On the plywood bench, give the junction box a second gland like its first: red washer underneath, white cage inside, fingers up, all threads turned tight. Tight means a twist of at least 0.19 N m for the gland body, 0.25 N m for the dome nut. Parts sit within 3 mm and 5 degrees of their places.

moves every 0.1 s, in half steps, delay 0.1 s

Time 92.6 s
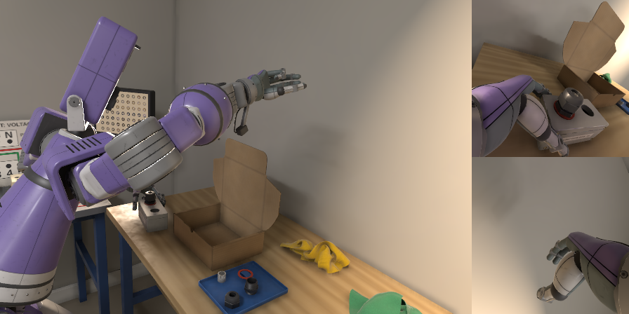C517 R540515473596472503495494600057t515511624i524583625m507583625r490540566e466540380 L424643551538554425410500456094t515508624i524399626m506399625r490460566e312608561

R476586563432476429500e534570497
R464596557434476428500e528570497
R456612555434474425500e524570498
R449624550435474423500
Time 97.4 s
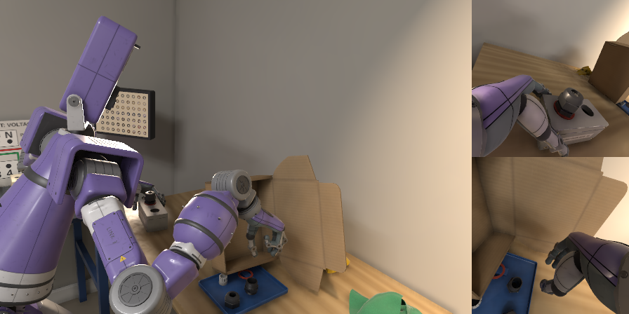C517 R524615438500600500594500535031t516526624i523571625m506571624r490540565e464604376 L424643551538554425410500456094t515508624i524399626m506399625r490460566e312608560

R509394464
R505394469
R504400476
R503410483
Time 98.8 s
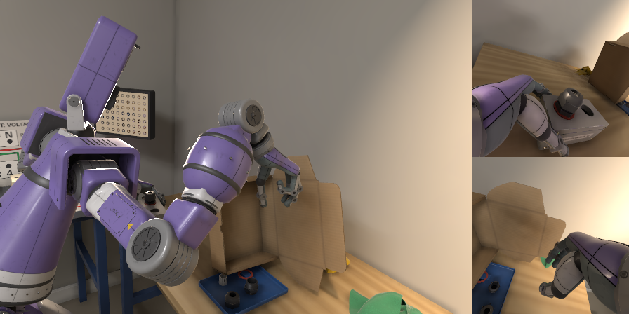C517 R526577427499600500594500535040t515520624i524575625m506574625r490540566e473581376 L424643551538554425410500456094t515508624i524399626m506399625r490460566e312608561

R493508521514508511500
R491510527517510517500
R489510531519514521500e509500508
R489510537522518524500
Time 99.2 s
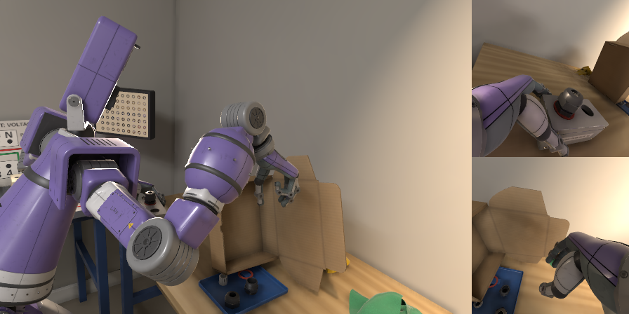C517 R525578432492599509595505530040t515520624i524575625m506574625r490540566e473580376 L424643551538554425410500456094t515508624i524399626m506399625r490460566e312608561

R487510543526520528500
R482512544526524533500
R480510544526528536500e507498507
R480510547526532542500e510500510
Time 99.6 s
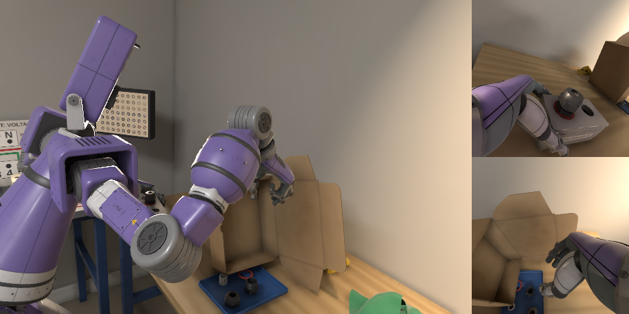C517 R521580441475593528596520518040t515520624i524575625m506574625r490540566e474579377 L424643551538554425410500456094t515508624i524399626m506399625r490460566e313607560

R480508547528534546500e509498508
R478506546526540553500e504490501
R477504544524544556500e504490501
R478502543521548562500e506494506
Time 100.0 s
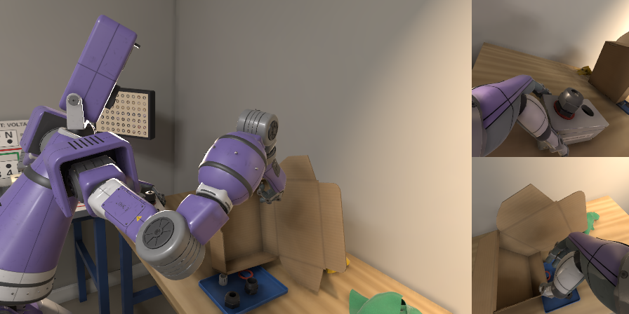C517 R516581451457574553587549502040t515520624i524575625m506574625r490540566e476578378 L424643552538554425410500456094t515508624i524399626m506399625r490460566e312608561

R481498540517550566500e506492506
R484504537514552572500e506492506
R484506534508556578500e504492501
R486500529504558579500e504488501
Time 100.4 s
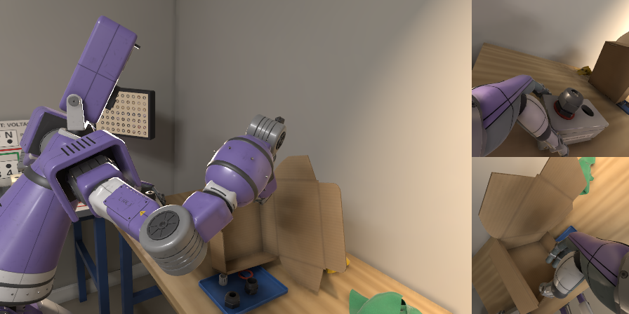C517 R511581461453544576552584485040t515520624i524575625m506574625r490540566e477577379 L424644551538554425410500455094t515508624i524399626m506399625r490460566e312608561

R489500523500558581500e501492501
R492502517496558585500e501494499
R492504514490558591500e501494499
R493504510486558592500e500494497
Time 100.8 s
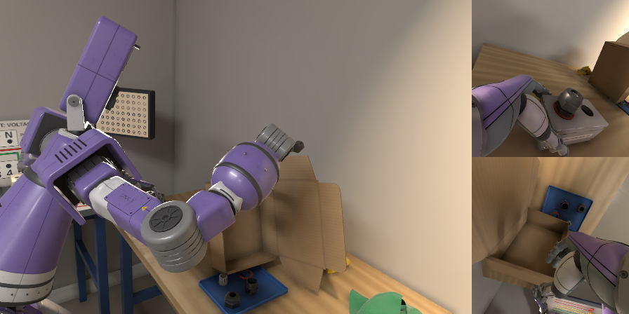C517 R510580467471520593489597476040t515520624i524575625m506574625r490540566e477575379 L424643551538554425410500456094t515508624i524399626m506399625r490460566e312607561

R494504506483556592500e499494496
R496504501480552592500e497496494
R496502499479548594500
R496500496478544592500
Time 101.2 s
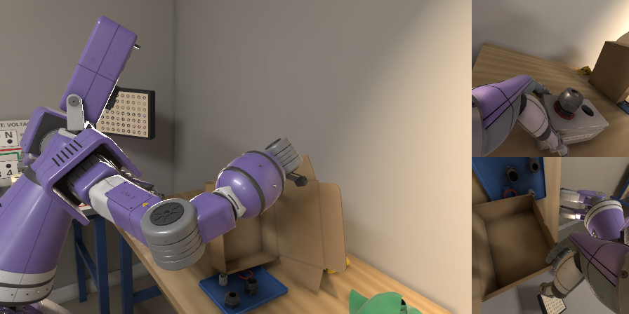C517 R509580468497520598425564485040t515520624i524575625m506574625r490540566e477573379 L424643551538554425410500456094t515508624i524399626m506399625r490460566e312607561

R496500493476540591500
R497496492478536590500
R498494490478534590500e494494494
R498492490479530585500e494504494 Le501502501
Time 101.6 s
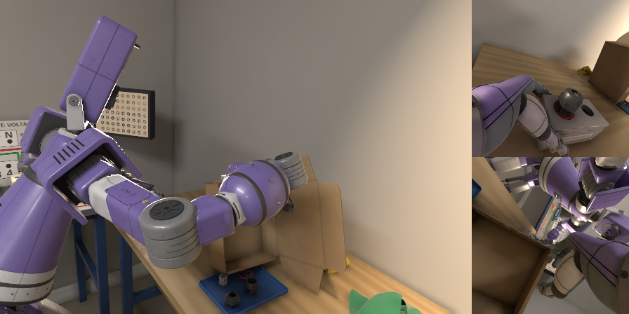C517 R509581467507538592400503506040t515520624i524575625m506574625r490540566e476572378 L424643551538554425410500456094t515508624i524399626m506399625r490460566e313607561

R500490489482524582500e494504494
R501484487482524585500e494500494
R504488487483520581500e494498494
R505490489486514570500e494506494 Le501502499
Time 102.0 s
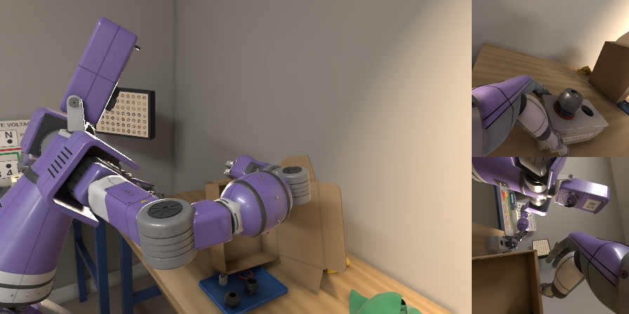C517 R509579464496552585418450527040t515520624i524575625m506574625r490540566e474572377 L424643551538554425410500456094t515508624i524399626m506399625r490460566e312608561

R505488489490512562500e497504494
R507486490491510558500e497502494
R507492490492508551500e497502494
R508490491495506543500e497504497 Le501500499
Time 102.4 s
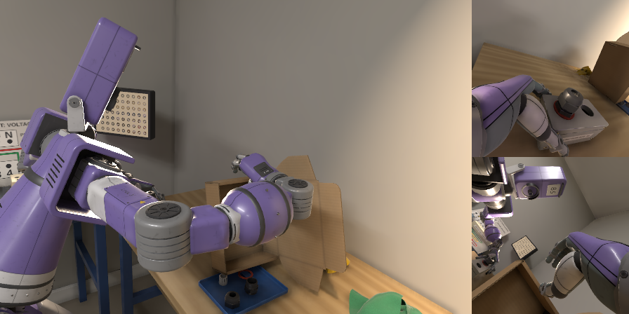C517 R509576462479554582452422539040t515520624i524575625m506574625r490540566e473572376 L424643551538554425410500456094t515508624i524399626m506399625r490460566e312608561

R507492493495504534500
R506492494498502526500
R504498496498502520500
R503498497499502510500
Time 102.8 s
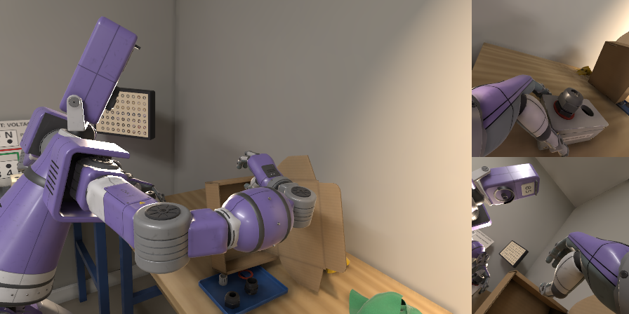C517 R510574460468550581475413543040t515520624i524575625m506574625r490540566e473573375 L424643551538554425410500456094t515508624i524399626m506399625r490460566e312608560

R500498500499500504500
hold
hold
hold
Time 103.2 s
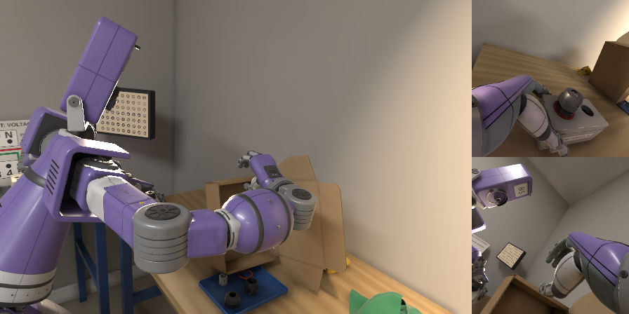C517 R510574460466549580479413544040t515520624i524575625m506574625r490540566e473573375 L424643551538554425410500456094t515508624i524399626m506399625r490460566e312608561

R499508513t500501500
R498516528t501505499i500498500m500498499r500500499
R501524548t500502500i500499500m500498500r500500501
R504530562t500503500i500496500m501496500r500500501
R506534572t500502501i500496501
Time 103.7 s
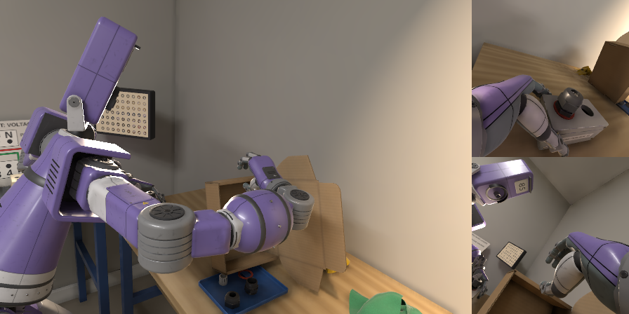C517 R510577465466549580479413544036t515523624i524574625m506573625r490540566e475574377 L424643551538554425410500456094t515508624i524399626m506399625r490460566e312608561

R503534572t500503500i500499500m500499500r500500499
R497534567t500500501i500499500m500498500
R490530557t500501500i500498500m500499500e520506522
R488524541t500506498i500495499m500497499r500500498
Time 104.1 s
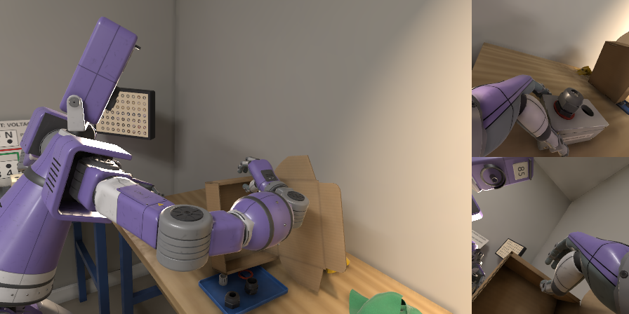C517 R511584480465548580479413544031t515525624i524571625m506570625r490540566e481577384 L424643551538554425410500456094t515508624i524399626m506399625r490460566e312608561

R491514527t500501500i500499500m500501500r500500501
R495510514t500504500i500499500m500499500r500500501
Rt500499501m500499501
Rt500502500i500498500m500498500
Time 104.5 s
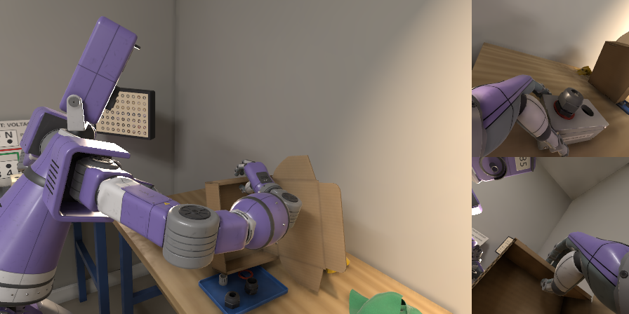C517 R508588486466549580479413544026t515527624i524568625m506569625r490540566e483578386 L424643551538554425410500456094t515508624i524399626m506399625r490460566e312608560

Ri500498500m500498500
Rt500504500i500496500m500495500
Rt500504500i500496500
Rt500504500i500495500m500495500
Rt500504500i500495500m500495500
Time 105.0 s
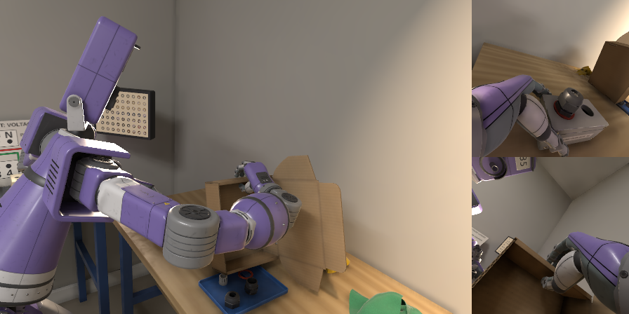C517 R509588486466549580479413544017t515531624i524564625m506563625r490540566e483578386 L424643551538554425410500456094t515508624i524399626m506399625r490460566e312608560

Rt500504500i500495500m500495500
Rt500504500i500495500m500495500
Rt499504500i500499500m500500499
Rt500502499i500498499m500498499
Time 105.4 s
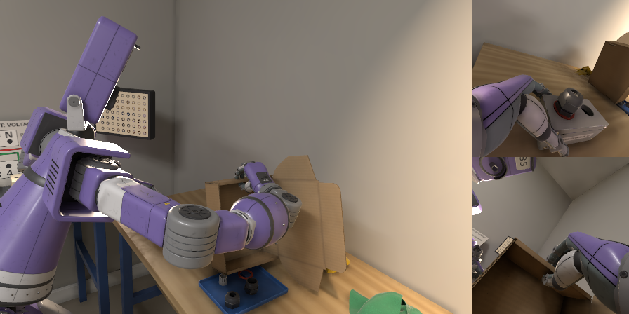C517 R508588486466548580479413544008t516535625i524558626m507558626r490540566e483578386 L424643551538554425410500456094t515508624i524399626m506399625r490460566e312608560

Rt500506497i499496498m499496498r500500498
Rr500500497
Rt500506498r500500497
Rr500500497
Rt501506499m500496499r500500497
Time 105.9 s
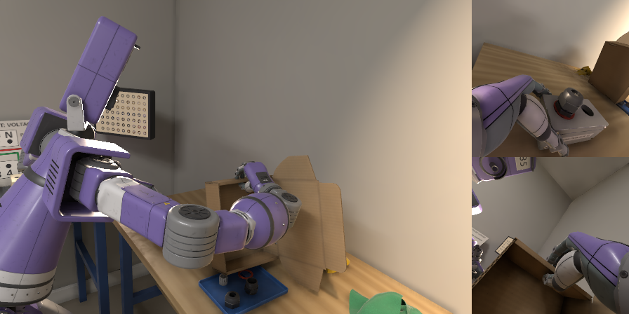C517 R508588486466548580479413544007t515536624i524558625m506558625r490540563e483578386 L424643551538554425410500456094t515508624i524399626m506399625r490460566e312608560

Rr500500497
R500500500
R497500503499500499500r500501498
R494500506497500497500
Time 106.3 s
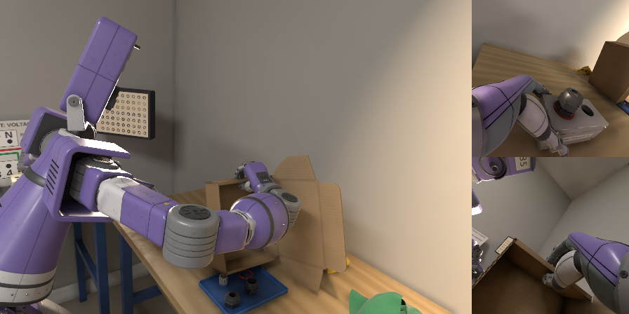C517 R508588486466549580479413544007t515536624i524558625m506558626r490540559e483578386 L424643551538554425410500456094t515508624i524399626m506399625r490460566e312608560

R492500511496498496500
R488500519493498496500r500501499
R482500527490498493500
R478502532489498492500
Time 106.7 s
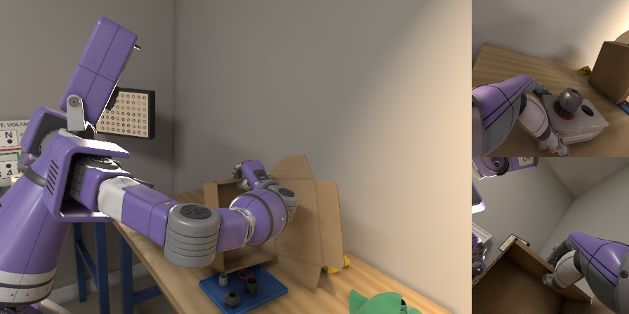C517 R506588489466553578476415547007t515535624i524558625m506557625r490542558e484578387 L424643551538554425410500456094t515508624i524399626m506399625r490460566e312608560

R472506537487498490500
R468510542484498488500
R464514546483496486500t500508497m500498499
R463520550480496486500
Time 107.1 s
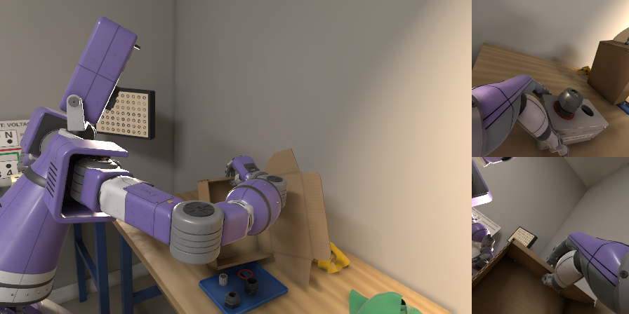C517 R501590497470563572469423555007t516535624i524558625m506557625r490542558e486577389 L424643551538554425410500456094t515508624i524399626m506399625r490460566e312608560

R460526553477496486500
R460530553477496483500t499506498
R459536554477496483500e523486539
R459542554476496482500
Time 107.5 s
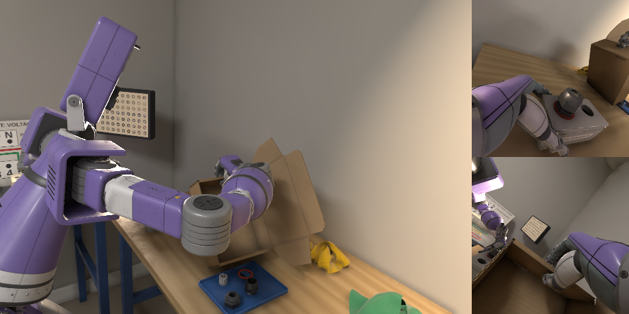C517 R493596507475576560459436565007t516536624i524558625m506557625r490542558e490577395 L424643551538554425410500456094t515508624i524399626m506399625r490460566e312608560

R459546554474496483500
R458550552474496483500
R463554547474496483500
R463558545474496483500
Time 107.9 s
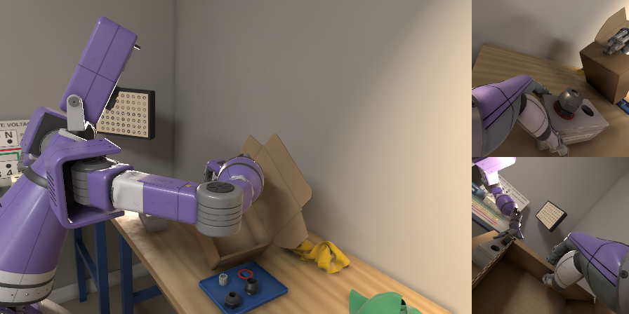C517 R484607518484588544451454574007t515536624i524558625m506558625r490542558e495573406 L424643551538554425410500456094t515508624i524399626m506399625r490460566e312608561

R467560540477498483500
R470560537477498483500
R475558532479498485500
R476558527477496486500e507470573
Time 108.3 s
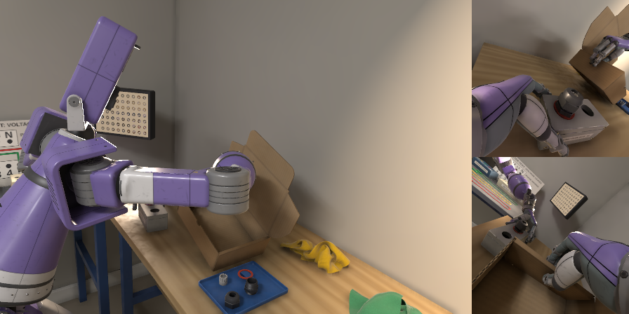C517 R478619526494596528445473579007t515536624i524558625m506558625r490542558e499569420 L424643551538554425410500456094t515508624i524399626m506399625r490460566e312608561

R479556522479496488500
R483550520481498488500
R486546514486500489500
R489540512487500490500
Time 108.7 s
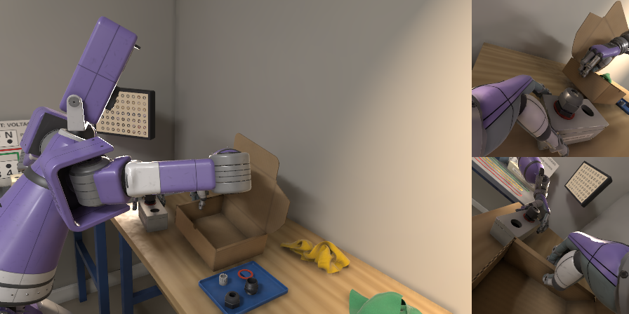C517 R474631530502599514442490581006t515536624i524558625m506558625r490542558e500564434 L424643551538554425410500456094t515508624i524399626m506399625r490460566e312608561

R492534509490498493500
R493526507491498494500
R496518504494500497500
R497510503496500499500
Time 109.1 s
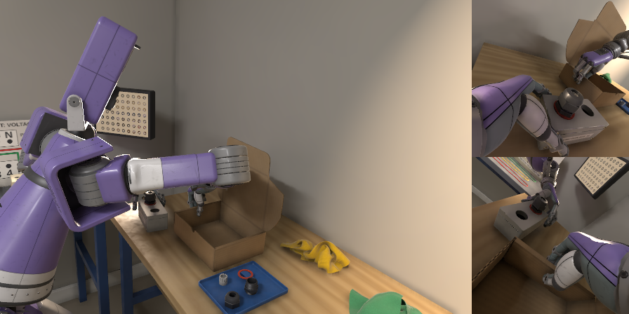C517 R473638531506600506441499580006t515536624i524558625m506558625r490542558e499562442 L424643551538554425410500456094t515508624i524399626m506399625r490460566e312608561

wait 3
Rt500503499i500498499m500498499
Rt500501500i500500501m500499500
Rt500499500i500501500m500501500
Rt500498500i500502500m500502500
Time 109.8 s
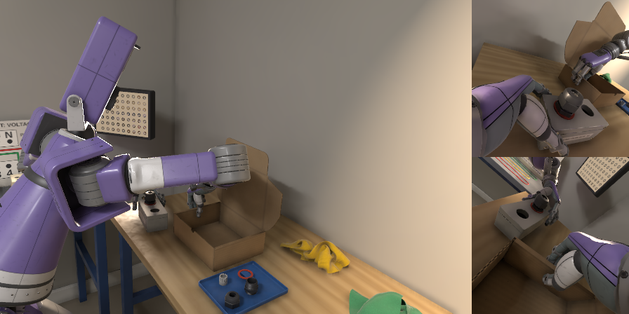C517 R472638531507600505441500580008t515536624i524558626m506558626r490542558e499562444 L424643551538554425410500456094t515508624i524399626m506399625r490460566e312608560

Rt500498500i500502500m500502500
Rt500497500i500503500m500503500
Rt500491500i500508500m500509500r500499503
Ri500508500r500499505
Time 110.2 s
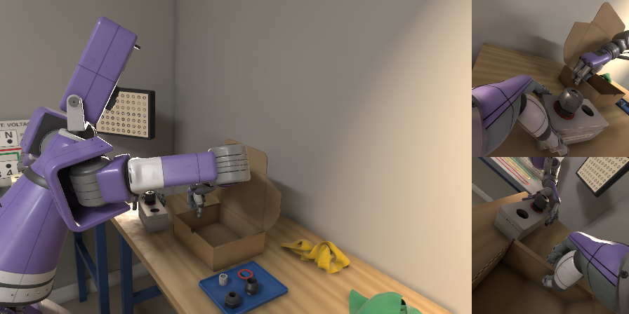C517 R473638531507600505441500580014t515533624i524561625m506562626r490542558e499562444 L424643551538554425410500456094t515508624i524399626m506399625r490460566e312608560

Ri500506500m500506500r500499506
Rt500497501r500499505
hold
Rt500499500
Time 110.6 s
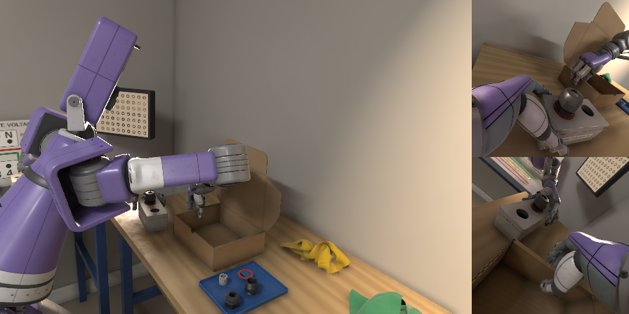C517 R473638531507600505441500580029t515525624i524569625m506569626r490540565e499562444 L424643551538554425410500456094t515508624i524399626m506399625r490460566e312608560

R500496500t500495500i500505500m500505500r500500501
R500486500
R501472501497500503500
R501458501492500511500t500493500i500507500m500506500
R497446494490492513500t500496500i500504500m500504500
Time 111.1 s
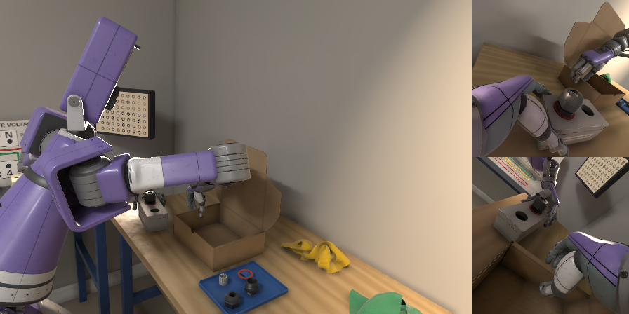C517 R473636531506600505441500580039t515520625i524574625m506574626r490540566e499561443 L424643551538554425410500456094t515508624i524399626m506399625r490460566e312608560

R488438480493480507500t500492500i500508500m500507500
R484434462497462503500i500505500
R481438445499444501500
R482446435500432500500
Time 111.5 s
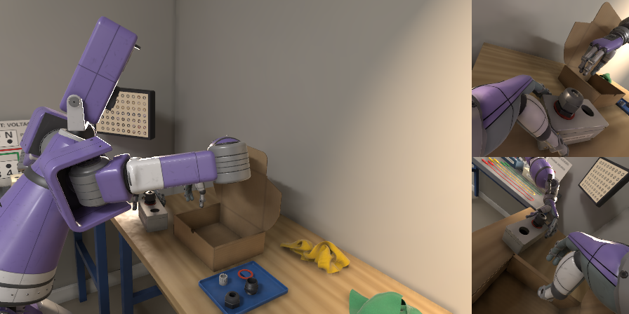C517 R471623527500600500430500572055t515512625i524582625m506581626r490540566e499560441 L424643551538554425410500456094t515508624i524399626m506399625r490460566e312608560

R488456435500430500500
R493462435499428501500
R497468436497428500500
R502472438497428500500
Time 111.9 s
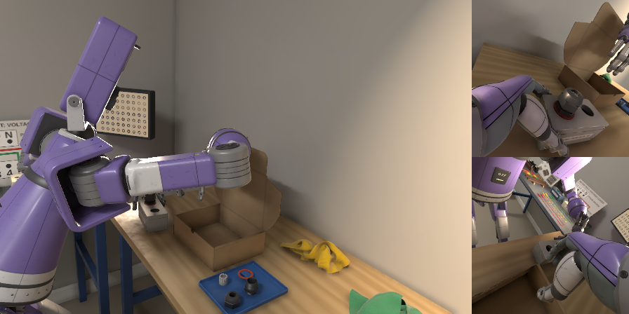C517 R468613514500600501405500530057t515511625i524582625m506582626r490540566e499560437 L424643551538554425410500456094t515508624i524399626m506399625r490460566e312608560

R507474440499430501500e497488506
R512478442499430501500e499492504
R513480443499428499500e499494507
R515484445499430499500e499496507
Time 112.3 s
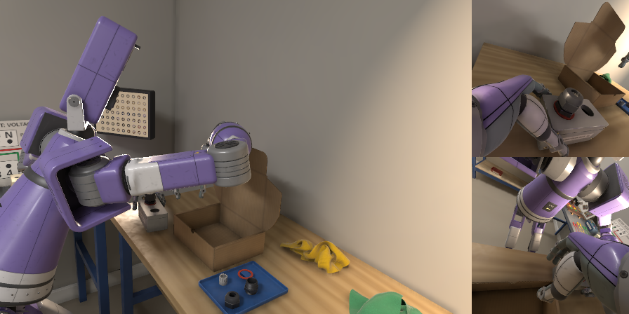C517 R469607501499600501402500480057t515511625i524582625m506582626r490540566e499559438 L424643551538554425410500456094t515508624i524399626m506399625r490460566e312608560

R519486446499430499500e499494504
R522488449499430499500e496480499
R525490451499430499500e491464497
R527492451499430499500e487450490
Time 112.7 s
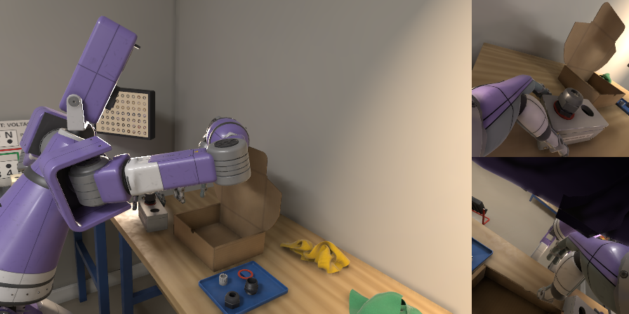C517 R473604490500600501424500435057t515511625i524582625m506582626r490540566e498557438 L424643551538554425410500456094t515508624i524399626m506399625r490460566e312608560

R529492453499430499500e483442486
R530494454499428499500e481442479
R532496456499428499500e483454478
R533498460500432500500e485466472
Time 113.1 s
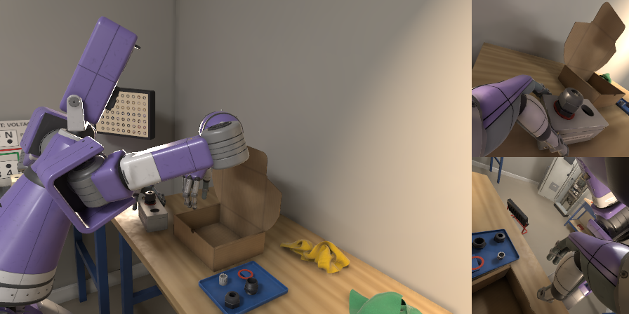C517 R479603480500600500466500406057t515511625i524582625m506582626r490540566e495546435 L424643551538554425410500456094t515508624i524399626m506399625r490460566e312608560

R536500460500430500500e489482465
R537502461499430499500e494494458
R539504465499428499500e493498452
R542506468500428500500e493506444
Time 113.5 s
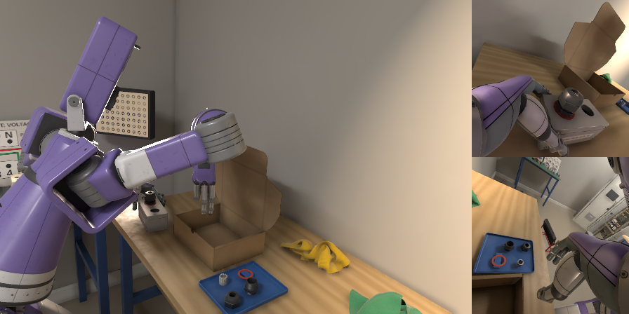C517 R486603472500600500514500401057t515511625i524582625m506582626r490540566e493542427 L424643551538554425410500456094t515508624i524399626m506399625r490460566e312608560

R541510472500430500500e496520438
R541514472500432500500e495530434
R543518475500430500500
R545522479500430500500
